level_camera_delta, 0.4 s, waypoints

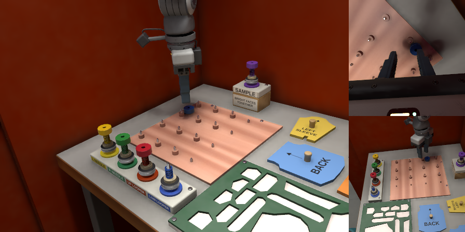R -1 306 723, 0 100 -1, -5 1 100, 37. Base. Camera 368, -4 45 89, 100 9 0

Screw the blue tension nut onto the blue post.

R507520520501496500500 B500500500
